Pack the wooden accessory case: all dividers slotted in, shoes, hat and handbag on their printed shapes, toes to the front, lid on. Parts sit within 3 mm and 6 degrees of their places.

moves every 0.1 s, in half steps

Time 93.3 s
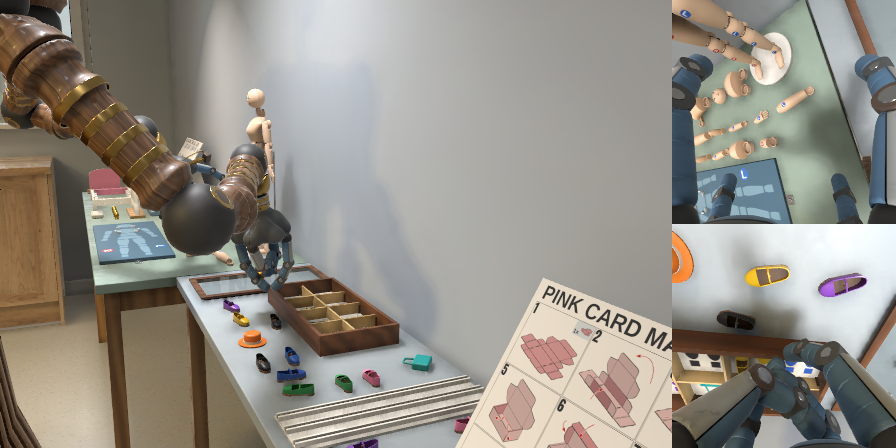C512 R462606590511599511518487597000t500535615i512500679m500492640r489500678e449546479 L404579683538578550570510430195t500610679i610500679m500390679r390500679e282511689

R440498515508420519500e526474488
R440498515511420516500t500499506e522476487
R440496515516420512500t500500507e519478488
R441498516519424511500
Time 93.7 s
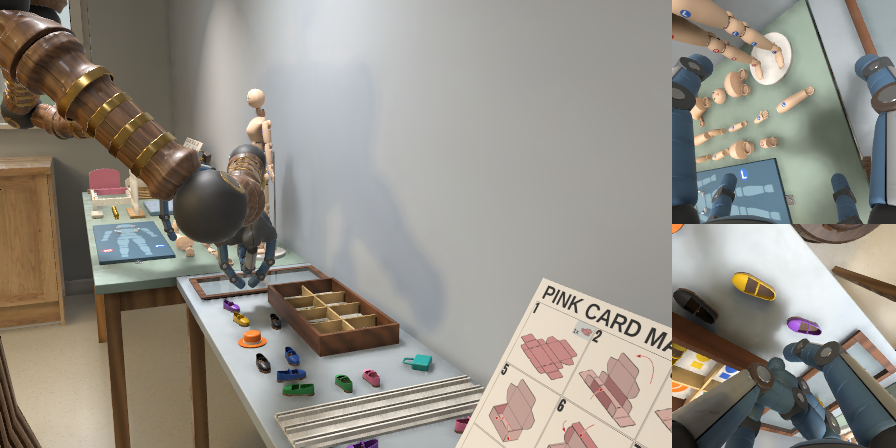C512 R448605594492598521461478589000t500535614i512500679m500492639r488500678e454541476 L404579683538578549570510430195t500610679i610500679m500390679r390500679e282511689

R444502515520432510500
R454508514517446506500
R465512512514460504500
R480512506510478503500t500499505
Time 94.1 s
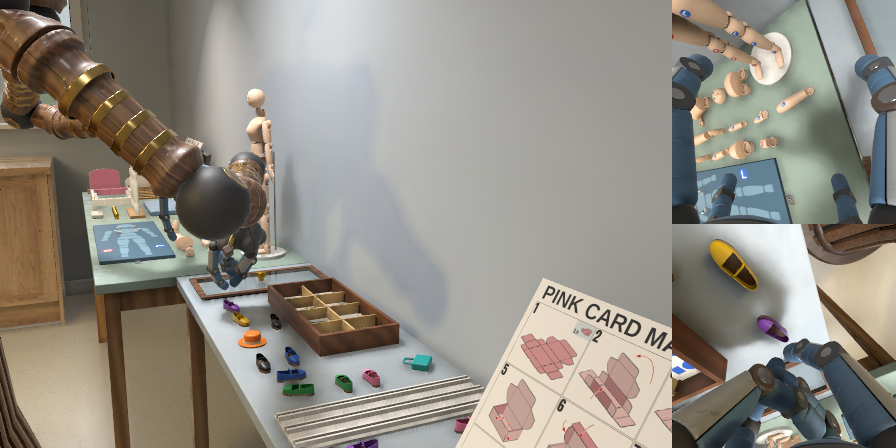C512 R439607598479594526433467566000t500535615i512500679m500493640r488500678e456539475 L404579683538578549570510430195t500610679i610500679m500390679r390500679e282511689

R489510503504492500500
hold
Rt500499506
R499500497502500501500t500500507
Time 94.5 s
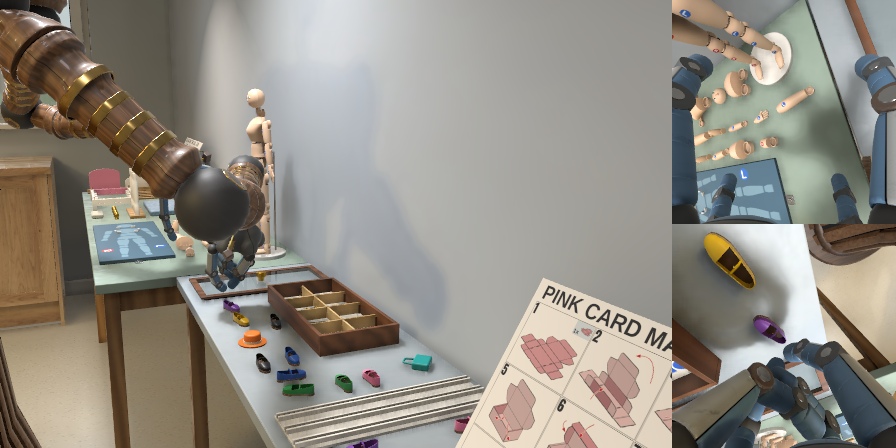C512 R438608598479594527431466565000t500535614i512500679m500492639r488500678e455540475 L404579683538578549570510430195t500610679i610500679m500390679r390500679e282511689

hold
hold
Ri507500501r493500501
hold
